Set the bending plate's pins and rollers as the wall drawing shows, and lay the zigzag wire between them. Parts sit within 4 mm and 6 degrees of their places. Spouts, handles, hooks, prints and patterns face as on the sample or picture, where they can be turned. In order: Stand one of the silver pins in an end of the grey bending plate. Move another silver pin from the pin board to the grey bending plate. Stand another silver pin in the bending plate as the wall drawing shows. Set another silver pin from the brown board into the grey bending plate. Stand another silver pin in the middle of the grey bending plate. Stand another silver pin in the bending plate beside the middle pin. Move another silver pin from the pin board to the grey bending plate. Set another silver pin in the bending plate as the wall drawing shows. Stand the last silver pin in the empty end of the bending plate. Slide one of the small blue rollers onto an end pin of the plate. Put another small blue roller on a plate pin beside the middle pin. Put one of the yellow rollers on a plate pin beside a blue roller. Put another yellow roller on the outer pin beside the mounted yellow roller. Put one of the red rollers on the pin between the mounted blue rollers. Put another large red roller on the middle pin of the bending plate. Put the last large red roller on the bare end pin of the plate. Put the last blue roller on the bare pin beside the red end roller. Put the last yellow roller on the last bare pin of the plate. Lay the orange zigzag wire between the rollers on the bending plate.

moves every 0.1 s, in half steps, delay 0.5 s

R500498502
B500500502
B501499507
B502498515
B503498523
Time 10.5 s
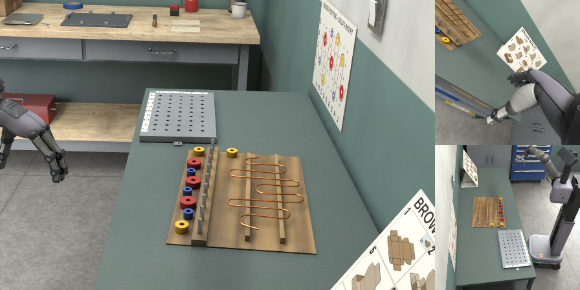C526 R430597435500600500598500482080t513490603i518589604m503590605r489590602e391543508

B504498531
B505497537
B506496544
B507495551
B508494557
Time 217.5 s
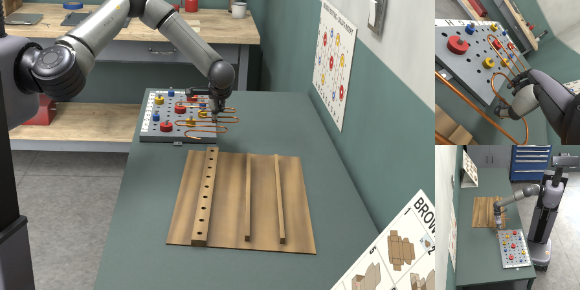C526 R500652619501600506497494600015t514519590i514559592m505536561r492534554e445565602

R454506595
R460510582
R468516565
R474522547
R484524528
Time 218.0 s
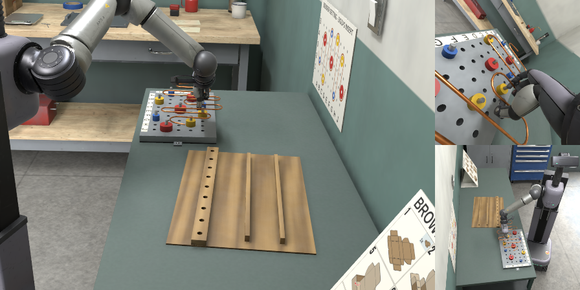C526 R489652643501600507497493600015t514519590i514559592m505536561r492534554e433566609

R492520513
R495512505
hold
hold
hold
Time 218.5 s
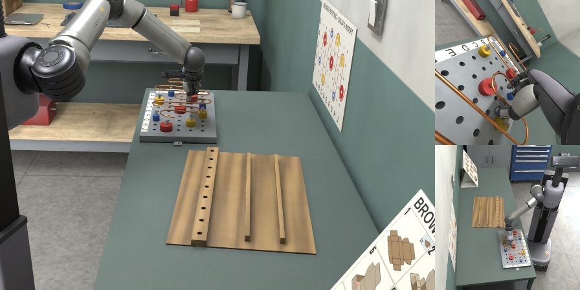C526 R481655660501600507497493600015t514519590i514559592m505536561r492534554e427571613

hold
hold
hold
hold
hold
R497496496
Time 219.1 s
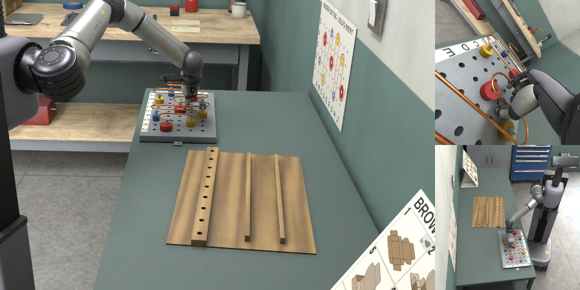C526 R480658662501600507497493600015t514519590i514559592m505536561r492534554e427573613

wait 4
R498498498500500498500
R496500498500500496500
R496504498
R496506500
R498510500
R498510498
R498510498
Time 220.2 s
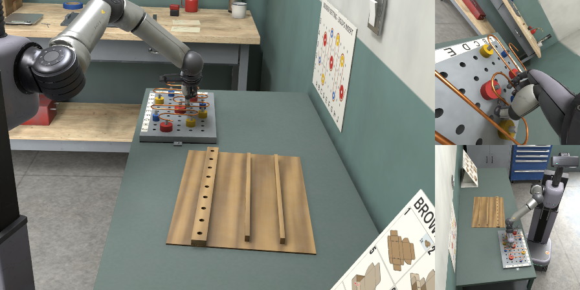C526 R480658661501600507497493600015t514519590i514559592m505536561r492534554e427573613

R498510498
R498510500
R498510500
R496510500
R496510498
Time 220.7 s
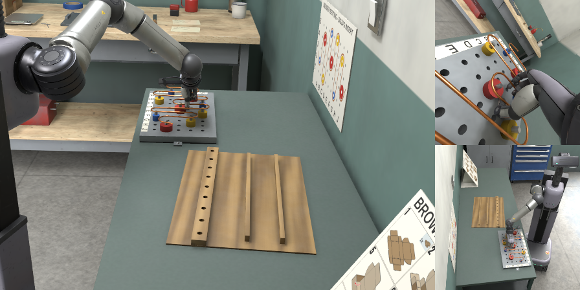C526 R480660661502600507497493600015t514519590i514559592m505536561r492534554e427573614

R496510498
R498510498
R498508498
hold
hold
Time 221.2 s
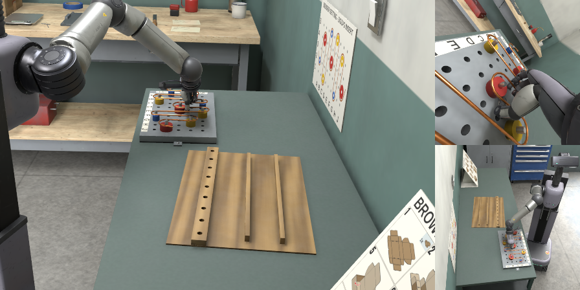C526 R480663661502600507497493600015t514519590i514559592m505536561r492534554e428575614

hold
hold
R498500500498500500500t500499500i500501500
Rt499495501i499505501m500500501r500500501
R498500500496500500500t499490502i499510501m500500502
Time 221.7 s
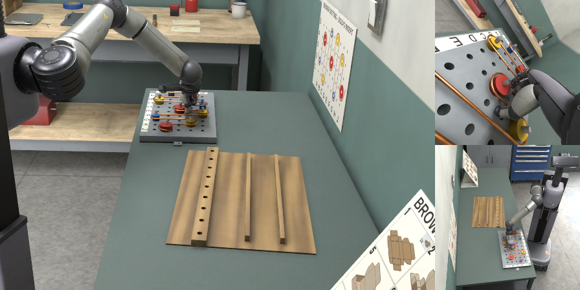C526 R480665661502600507497493600015t514519591i514559592m505536561r492534554e429576614

R498500500496500500500i499511501r500500501
R498500498494500499500t499489502i499508500
Rt499491501
R498502496494500499500t499491501i500501500
Rt500493501
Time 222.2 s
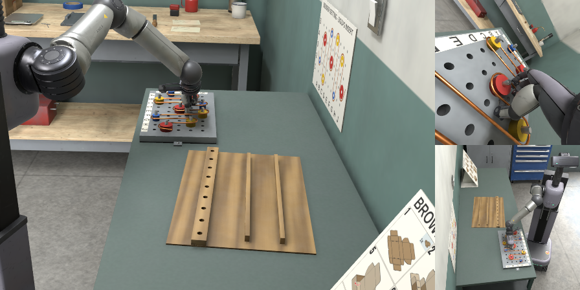C526 R480665661502600507497493600019t514518591i513562593m505536561r492534554e429577614

R498502498
R498500498498500500500
R498496498t501497501
R498490498t502498501
R498480498
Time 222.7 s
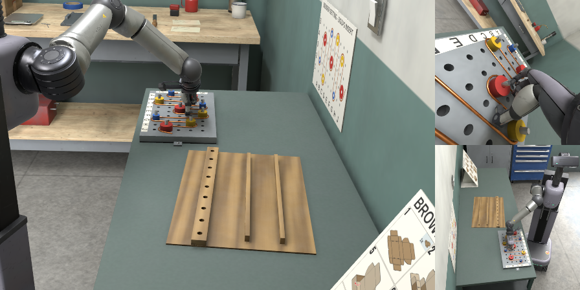C526 R480664661503600503497497600034t512507592i512571593m505536562r492534555e428577615

R498468498t501501500
R496454500t500503500
R490440499t499504499
R478424499e472448484
R464412498e469428472
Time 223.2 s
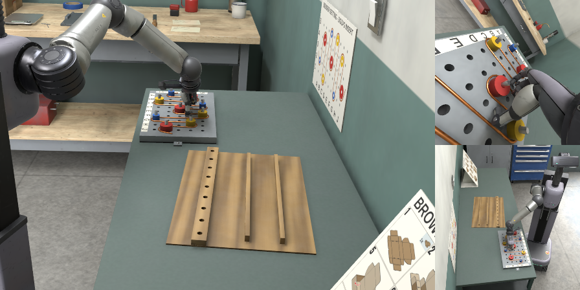C526 R480664661503600501497499600037t513504593i513571593m505536562r492534555e427576615

R450410498e466416462
R442416497e467416454
R446434497e471432458
R456454499e478452469
R472476499e486474482
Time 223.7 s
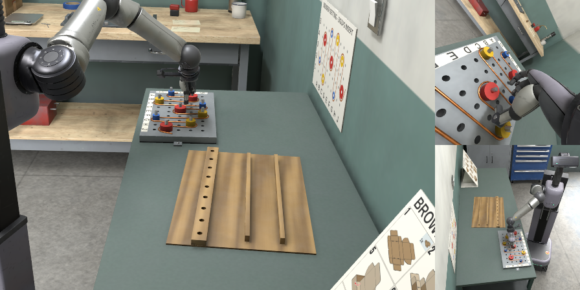C526 R478653661503600502497498600033t513508592i513571593m505536562r492534555e424571613

R484490500
R494496499
hold
hold
hold
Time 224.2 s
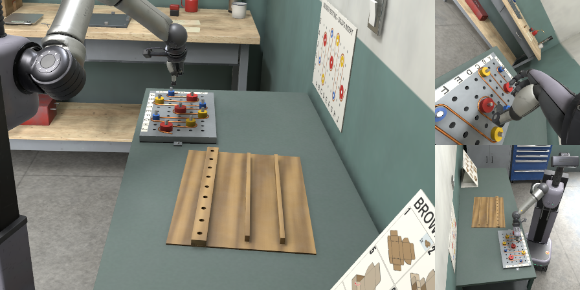C526 R469639660503600502497498600033t513508592i513571593m505536562r492534555e418556605

hold
hold
hold
hold
hold
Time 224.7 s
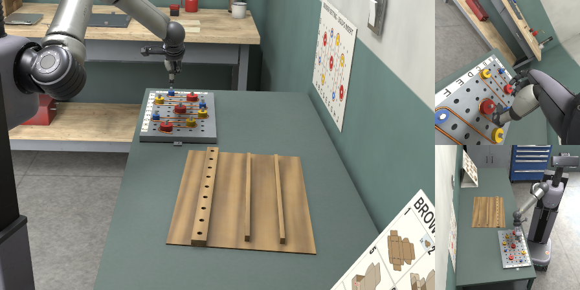C526 R468639660503600502497498600033t513508592i513571593m505536562r492534555e417554604

hold
hold
hold
hold
hold
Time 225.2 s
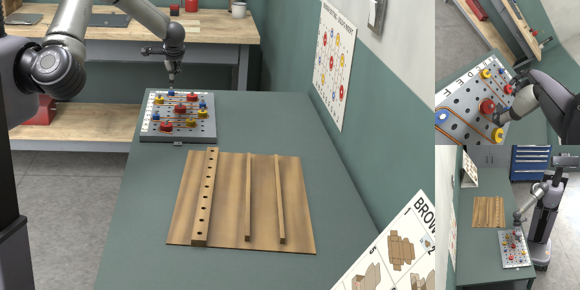C526 R468639660503600502497498600033t513508592i513571593m505536562r492534555e417554604

done
